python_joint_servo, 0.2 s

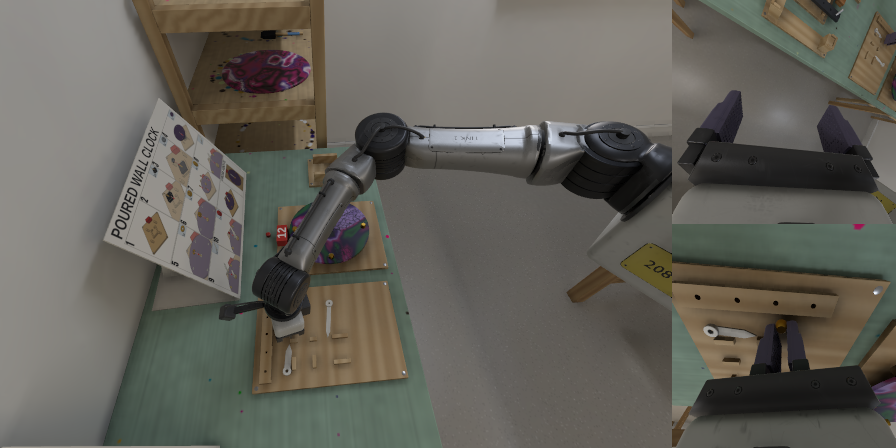R joints 80 58 -94 78 84 -73 -138, 583 -455 18, 8 -3 -100, -34 -94 1, 12. L joints 70 52 -44 127 81 -89 -129, 467 191 274, 43 -39 -81, -35 -90 25, 94. Torso joints 337. Base. Camera 659 -209 659, -40 -47 -79, -76 64 1
right.servo_j([1.403, 1.006, -1.648, 1.367, 1.462, -1.277, -2.410])
right.gripper.move(0.012)
left.servo_j([1.226, 0.905, -0.776, 2.225, 1.417, -1.554, -2.244])
left.gripper.move(0.094)
torso.move(0.337)
base.move(0.000, 0.000, 0.000)

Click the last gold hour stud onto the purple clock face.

right.servo_j([1.410, 1.024, -1.645, 1.387, 1.460, -1.288, -2.373])
right.gripper.move(0.000)
left.servo_j([1.225, 0.904, -0.776, 2.226, 1.417, -1.554, -2.243])
